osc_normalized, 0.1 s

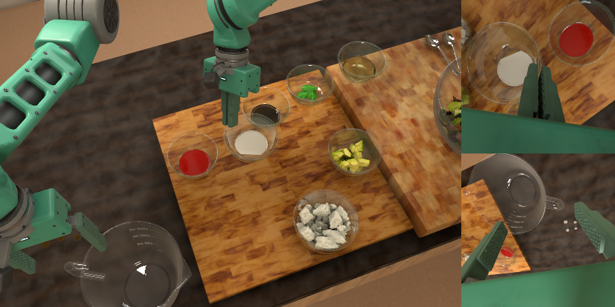R 422 -409 230, 11 9 -99, -7 -99 -10, 104. L 227 -69 124, 46 -22 -86, -81 -51 -30, 4. Camera 693 -210 862, -48 14 -87, 34 94 -3

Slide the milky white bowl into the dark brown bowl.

[0.000, 0.000, 0.000, 0.000, 0.000, 0.000, -1.00, -0.111, 0.082, 0.001, 0.005, -0.003, 0.027, 1.00]
